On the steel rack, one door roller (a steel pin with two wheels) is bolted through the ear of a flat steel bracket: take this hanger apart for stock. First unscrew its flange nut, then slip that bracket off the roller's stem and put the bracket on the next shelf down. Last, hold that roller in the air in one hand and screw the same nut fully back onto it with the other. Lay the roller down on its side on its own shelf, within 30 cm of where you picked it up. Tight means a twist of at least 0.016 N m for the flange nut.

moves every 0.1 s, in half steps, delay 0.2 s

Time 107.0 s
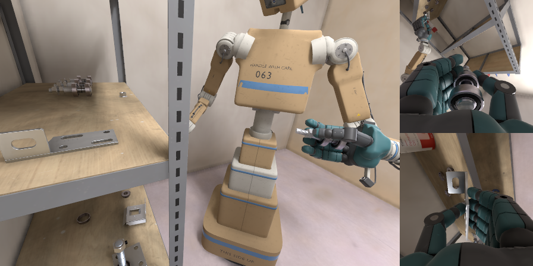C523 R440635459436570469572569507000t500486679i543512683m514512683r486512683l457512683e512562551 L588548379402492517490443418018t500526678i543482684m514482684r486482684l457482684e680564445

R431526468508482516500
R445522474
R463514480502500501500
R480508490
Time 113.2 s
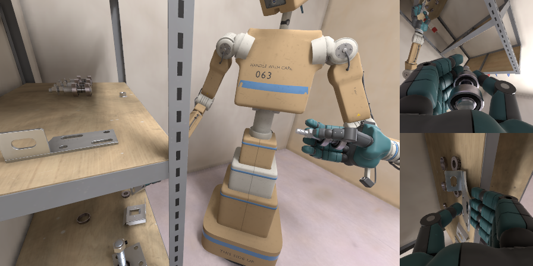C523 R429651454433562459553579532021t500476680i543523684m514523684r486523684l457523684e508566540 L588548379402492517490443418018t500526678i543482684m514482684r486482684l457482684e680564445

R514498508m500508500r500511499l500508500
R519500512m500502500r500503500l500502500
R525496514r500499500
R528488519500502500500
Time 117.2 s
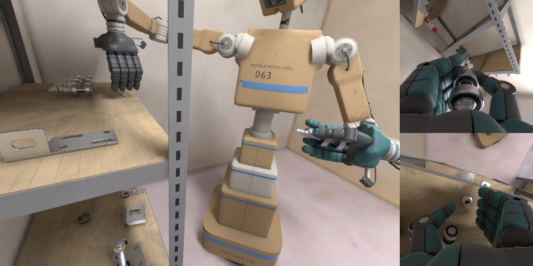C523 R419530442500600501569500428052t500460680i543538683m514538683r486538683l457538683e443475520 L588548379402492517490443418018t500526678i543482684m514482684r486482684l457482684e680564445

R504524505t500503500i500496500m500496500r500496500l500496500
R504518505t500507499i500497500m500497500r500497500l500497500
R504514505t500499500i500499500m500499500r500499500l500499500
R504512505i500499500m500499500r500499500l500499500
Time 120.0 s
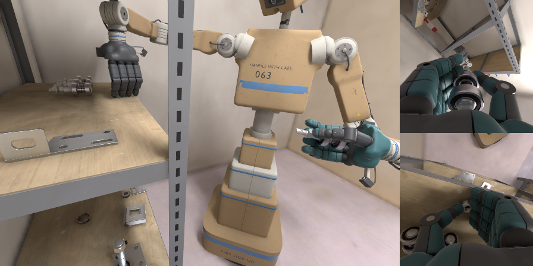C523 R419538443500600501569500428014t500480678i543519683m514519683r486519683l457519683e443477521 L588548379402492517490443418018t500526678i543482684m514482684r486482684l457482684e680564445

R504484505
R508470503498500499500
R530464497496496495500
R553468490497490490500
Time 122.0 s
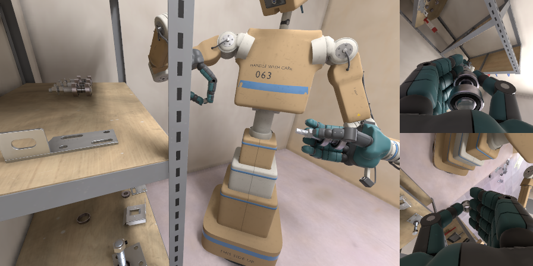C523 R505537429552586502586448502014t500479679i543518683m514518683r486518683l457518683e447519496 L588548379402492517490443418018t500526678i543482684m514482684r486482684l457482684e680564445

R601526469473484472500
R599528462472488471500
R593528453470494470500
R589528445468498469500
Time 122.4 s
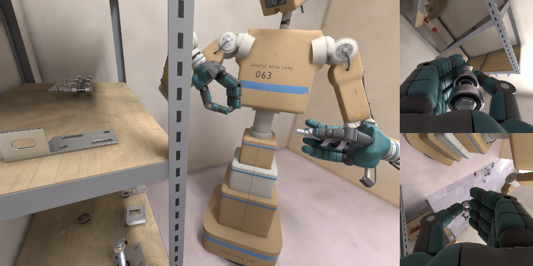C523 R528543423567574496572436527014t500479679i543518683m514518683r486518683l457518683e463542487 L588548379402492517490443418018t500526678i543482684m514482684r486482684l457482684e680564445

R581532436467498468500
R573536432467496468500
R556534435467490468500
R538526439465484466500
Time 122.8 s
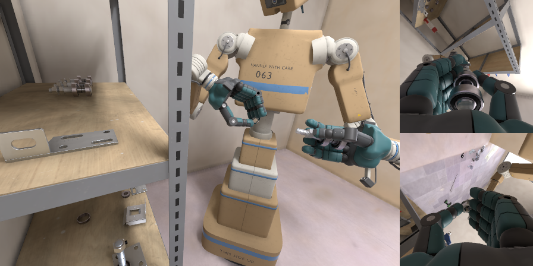C523 R547550410583554484555430545014t500479679i543518683m514518683r486518683l457518683e489563485 L588548379402492517490443418018t500526678i543482684m514482684r486482684l457482684e680564445

R515512446464480468500
R499498452463480470500
R489482452462484467500
R489472452464490468500
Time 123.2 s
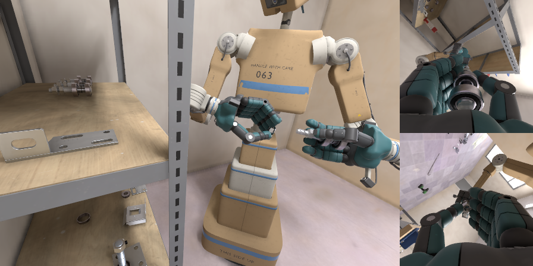C523 R555554397595527486529434569014t500479679i543518683m514518683r486518683l457518683e504568481 L588548379402492517491443418018t500526678i543482684m514482684r486482684l457482684e680564445

R509472462472496477500
R526476475484498485500
R524484488492500494500
R508494499
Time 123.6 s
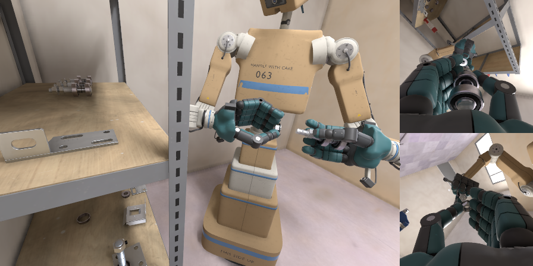C523 R555549387599503490510448585014t500479679i543518683m514518683r486518683l457518683e505565472 L588548379402492517491443418018t500526678i543482684m514482684r486482684l457482684e680564445

R498498503500502500500
hold
R500496503
R511496498501504506500
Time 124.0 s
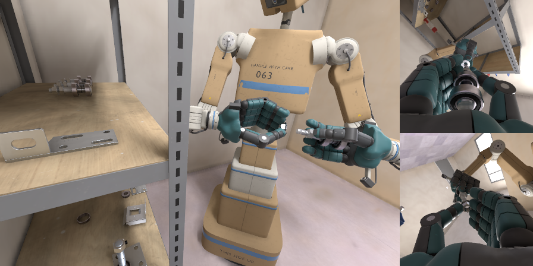C523 R558548386599501489510450586014t500479679i543518683m514518683r486518683l457518683e507565471 L588548379402492517491443418018t500526678i543482684m514482684r486482684l457482684e680564445

R521496496500508510500
R526496495502510511500
R526496495500508510500
R522496497500506507500
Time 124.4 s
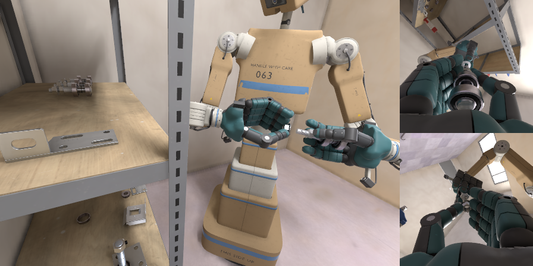C523 R561548384599506486516450585014t500479679i543518683m514518683r486518683l457518683e509566471 L588548379402491517491443418018t500526678i543482684m514482684r486482684l457482684e680564445

R516498499
R510498500
R507498500
R509498502
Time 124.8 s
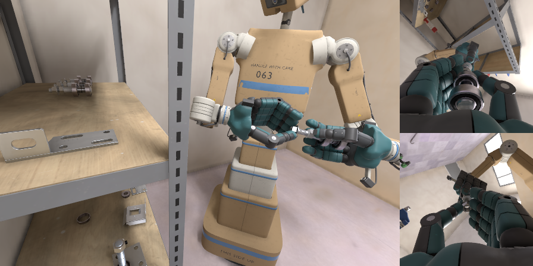C523 R566548383598511482521450584014t500479679i543518683m514518683r486518683l457518683e514567471 L588548379402491517491443418018t500526678i543482684m514482684r486482684l457482684e680564445

R512498501 Lt500488495i500508497l500508497
Lt500486495i500509497m500507498r500506498l500509497
Lt500488496i500508497m500506498l500508497
Lt500487495i500509497m500507498l500509497
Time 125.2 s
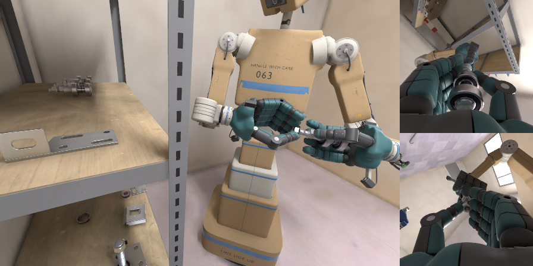C523 R567549383598511482521450584014t500479679i543518682m514518682r486518682l457518682e516567471 L589549379402492517491443418017t500525677i543482684m514482684r486482684l457482684e680564445

Lt500485494i500510496r500507497l500510496
R502496501503500500500
R503498502518502496500 Lr500507498
R503498502536506492500 Lt500485495m500507498
R502498504547506490500
R502498504553506490500
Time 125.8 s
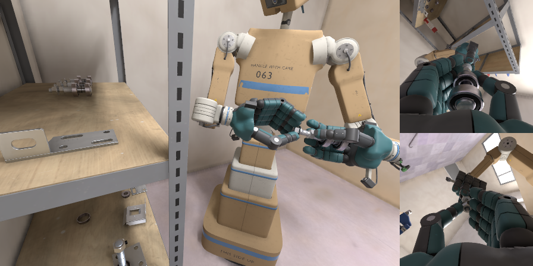C523 R567549383598510482520442579014t500479679i543518682m514518682r486518682l457518682e516567471 L589549379402492517491443418017t500525677i543482684m514482684r486482684l457482684e680564445

R500498503558508489500
R503498502564508488500
R502498504567508488500
R502498504570510487500
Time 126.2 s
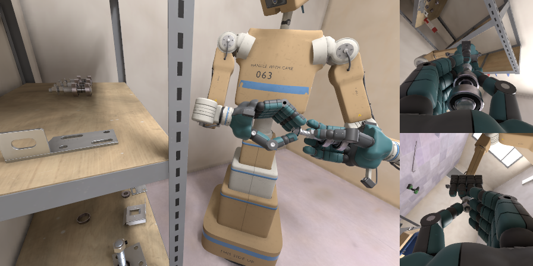C523 R567549383598510481518414548014t500479679i543518682m514518682r486518682l457518682e517568472 L589549379402492517491443418017t500525677i543482684m514482684r486482684l457482684e680564445

R502498504571510486500
R502498504575510484500
R502496504576508485500
R502496504576508485500
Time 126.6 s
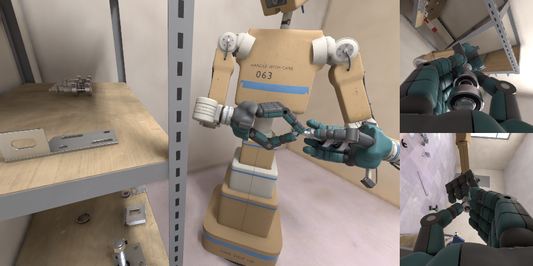C523 R567549383597511480510401497014t500479679i543518682m514518682r486518682l457518682e517568473 L589549379402492517491443418017t500525677i543482684m514482684r486482684l457482684e680564445

R502496504576510485500
R504496505576510485500
R504496505576510485500
R502496504576508485500
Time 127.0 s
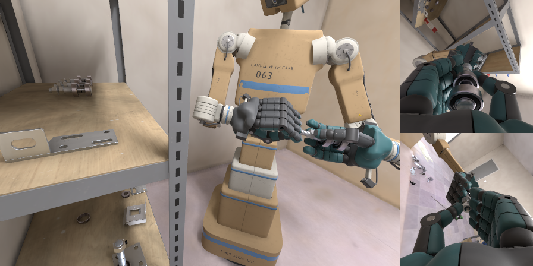C523 R568549384597512479497418443014t500479679i543518682m514518682r486518682l457518682e518568473 L589549379402492517491443418017t500525677i543482684m514482684r486482684l457482684e680564445

R502496504574508485500
R503494502570508487500
R503494502568508486500
R502494504564508485500
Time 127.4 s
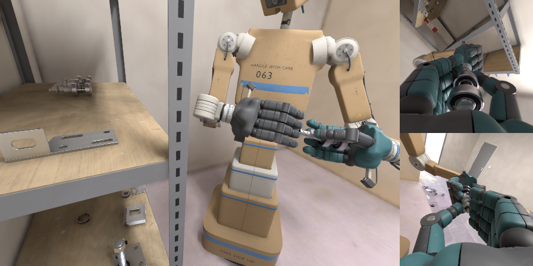C523 R568549384597513478485461409014t500479679i543518682m514518682r486518682l457518682e518569473 L589549379402492517490443418017t500525677i543482684m514482684r486482684l457482684e680564445

R502496504560508487500
R502496504556506489500
R503494502550504490500
R502494501544504491500
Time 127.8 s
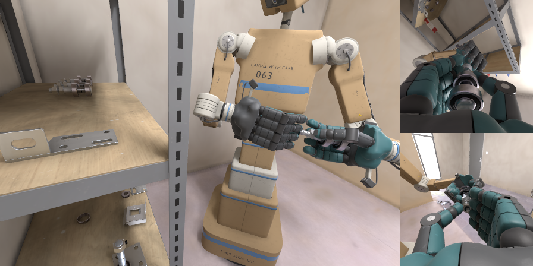C523 R568548384597514478477508403014t500479679i543518682m514518682r486518682l457518682e518568473 L589549379402492517490443418017t500525677i543482684m514482684r486482684l457482684e680564445

R499496502526502495500
R496496505
R494496505501500498500
R494496505 Lt500487496i500509497l500509497
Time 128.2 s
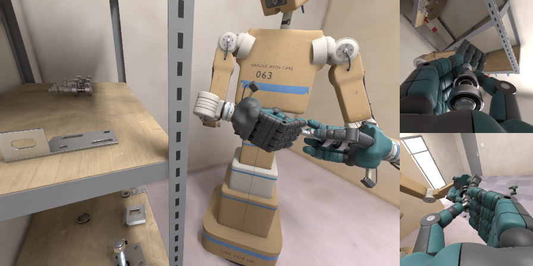C523 R568548384597515479475533409014t500479679i543518682m514518682r486518682l457518682e517568472 L589549379402492517491443418017t500525677i543482684m514482684r486482684l457482684e680564445

Lt500491498i500507498m500505499r500504499l500507498
hold
Lr500505499
hold
Rt500512496i500495499m500494498r500494498l500495499
Rt500504498i500498499m500498499r500498499l500498499
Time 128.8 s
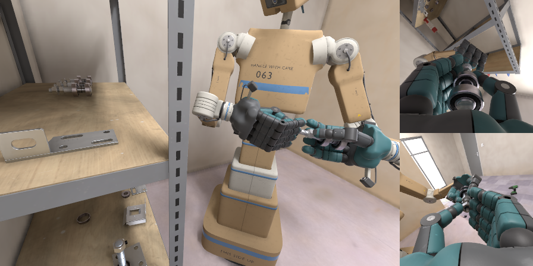C523 R567548384597515479475534409014t500478679i543518683m514518683r486518683l457518683e517568472 L588548379402492517490443418018t500525677i543482684m514482684r486482684l457482684e680564445

Rt500499500i500501500m500501500r500501500l500501500
Rt500499500i500501500m500501500r500501500l500501500
Rt500498500i500502500m500502500r500502500l500502500
Rt500498500i500502500m500502500r500502500l500502500
Rt500494500i500506500m500506500r500506500l500506500
Rt500487500i500511500m500511500r500511500l500511500
Rt500483500i500516500m500520500r500520500l500516500
Rt500480500i500518500m500520500r500520500l500518500
Rt500479500i500520500m500520500r500520500l500520500
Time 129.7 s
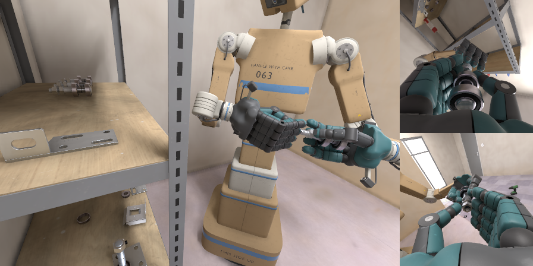C523 R567548384597515479476534409027t500472680i543525683m514525683r486525683l457525683e516568472 L588548379402492517490443418018t500525677i543482684m514482684r486482684l457482684e680564445

Rt500479500i500519500m500519500r500519500l500519500
Rt500478500i500519500m500519500r500519500l500519500
Rt500478500i500519500m500519500r500519500l500519500
Rt500478500i500519500m500519500r500519500l500519500
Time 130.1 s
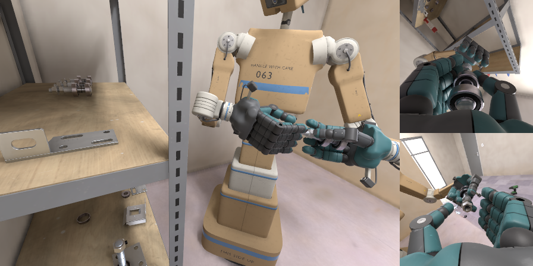C523 R567548384597515479476534409071t500452680i543548683m514548683r486548683l457548683e516568472 L588548379402492517491443418018t500525677i543482684m514482684r486482684l457482684e680564445

Rt500480500i500519500m500519500r500519500l500519500
Rt500480500
Rt500479500i500517500m500517500r500517500l500517500
Rt500479500i500514501m500514501r500514501l500514501
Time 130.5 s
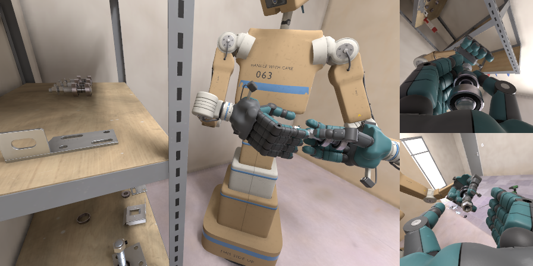C523 R567548384597515479476534409116t500429681i543571684m514571684r486571684l457571684e516568472 L588548379402492517491443418018t500525677i543482684m514482684r486482684l457482684e680564445

Ri500510501m500510501r500510501l500510501
Ri500505500m500505500r500505500l500505500
Ri500505499m500505499r500505499l500505499
hold
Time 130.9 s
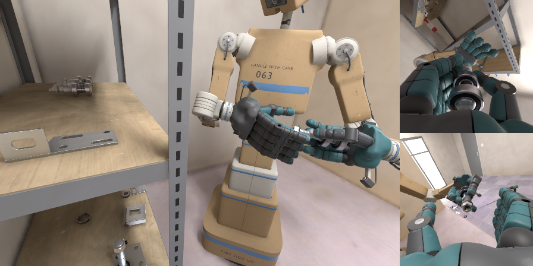C523 R567548384597515479476534409156t500406681i543588684m514588684r486588684l457588684e516568472 L588548379402492517491443418018t500525677i543482684m514482684r486482684l457482684e680564445

hold
hold
R498496503
R495496504
R492496504
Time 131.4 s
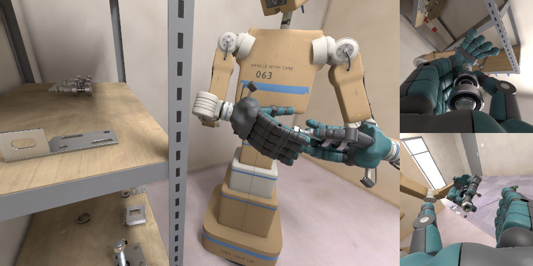C523 R567548384597515479476534409156t500403680i543593683m514593683r486593683l457593683e516568472 L588548379402492517491443418018t500525677i543482684m514482684r486482684l457482684e680564445

R492496504497500500500
R495496504480498503500
R498498503464496508500
R498498503456494509500
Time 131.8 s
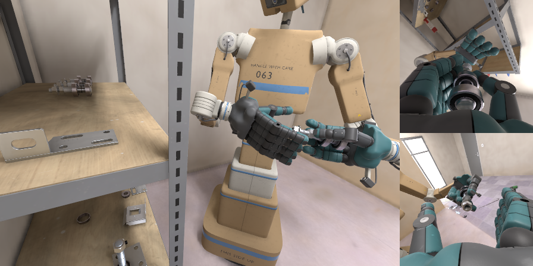C523 R566547384597514479476531408156t500403680i543593683m514593683r486593683l457593683e515568473 L588548379402492517491443418018t500525677i543482684m514482684r486482684l457482684e680564445

R498496503454494508500
R496496502456494509500
R496498502456494509500
R498498503456494509500
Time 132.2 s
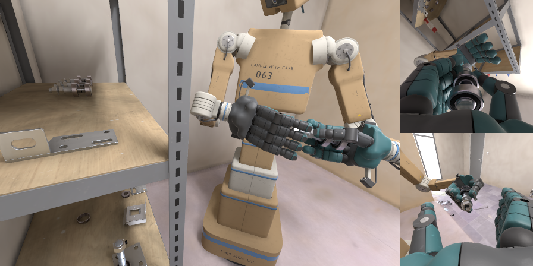C523 R565548384597514479479498402156t500403680i543593683m514593683r486593683l457593683e515568473 L588548379402492517491443418018t500525677i543482684m514482684r486482684l457482684e680564445

R498498503457494508500
R498496503457494508500
R496496502456494509500
R497496500456494509500
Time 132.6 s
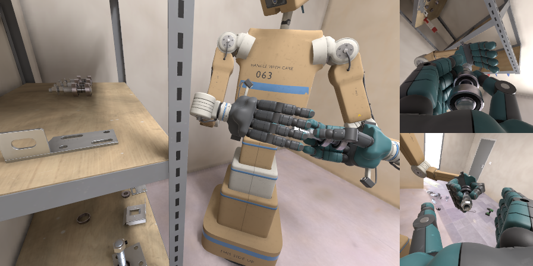C523 R565548384597513479485464408156t500403680i543593683m514593683r486593683l457593683e515568473 L588548379402492517491443418018t500525677i543482684m514482684r486482684l457482684e680564445

R499496502456494509500
R498498503458494509500
R498498503457494508500
R498498503456494509500
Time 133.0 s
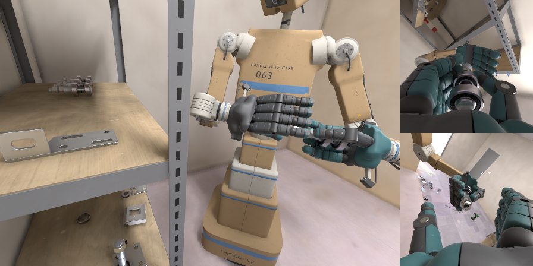C523 R565547384597513480493435424156t500403681i543593683m514593683r486593683l457593683e514568473 L588548379402492517491443418018t500525677i543482684m514482684r486482684l457482684e680564445

R498496503456494509500
R498496503456494509500
R497496500456494509500
R497496500457494508500
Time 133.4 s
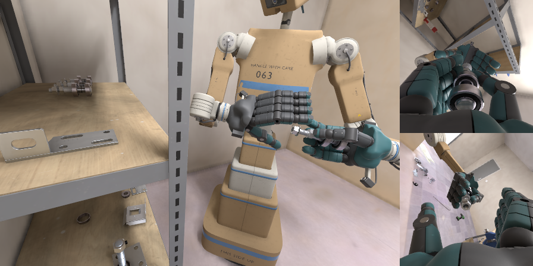C523 R564547384597513480501413450156t500403681i543593683m514593683r486593683l457593683e514568473 L588548379402492517491443418018t500525677i543482684m514482684r486482684l457482684e680564445

R498496503457494508500
R498496503456494509500
R498496503458494509500
R500494503474496505500
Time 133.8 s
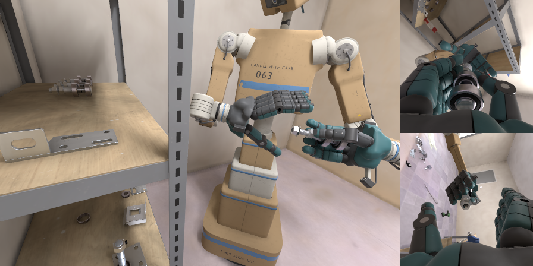C523 R564547384597512481509402482156t500404681i543593683m514593683r486593683l457593683e513567472 L588548379402492517491443418018t500525677i543482684m514482684r486482684l457482684e680564445

R502490501
R503484502
R505484504
R506484502
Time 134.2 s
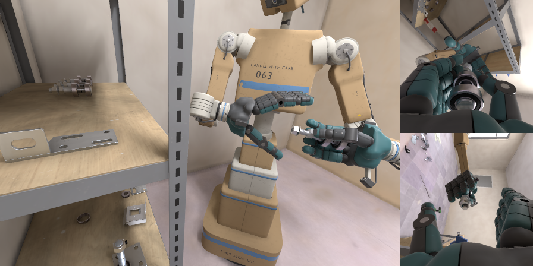C523 R564546384597513481513401498156t500404681i543593683m514593683r486593683l457593683e513567471 L588548379402492517491443418018t500525677i543482684m514482684r486482684l457482684e680564445

R506482502
R504482501
R505482504
R506480502
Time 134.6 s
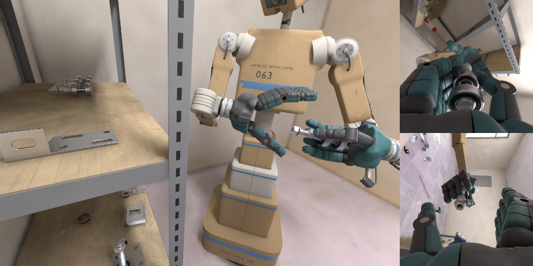C523 R566543384597513481512401498156t500404681i543593683m514593683r486593683l457593683e514567470 L588548379402492517491443418018t500525677i543482684m514482684r486482684l457482684e680564445

R506480502
R506480502
R505482504
R505482504
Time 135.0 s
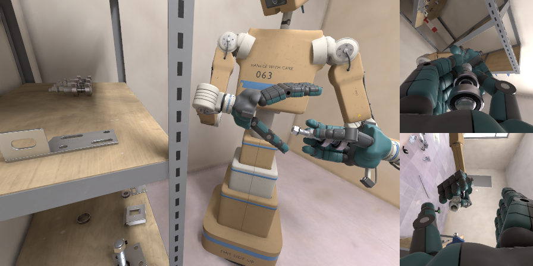C523 R567540383597513481513401498156t500404681i543593683m514593683r486593683l457593683e515566469 L588548379402492517491443418018t500525677i543482684m514482684r486482684l457482684e680564445

R504484501
R504484501
R503486502
R502488504
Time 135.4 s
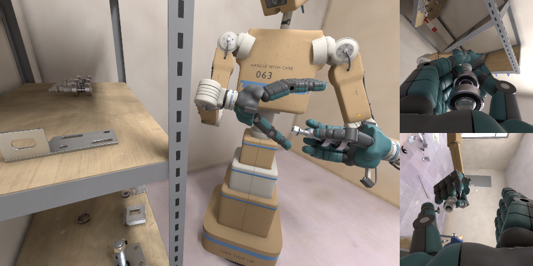C523 R569537383597513481513401498156t500404681i543593683m514593683r486593683l457593683e515566467 L588548379402492517491443418018t500525677i543482684m514482684r486482684l457482684e680564445

R502490504
R500492503
hold
hold
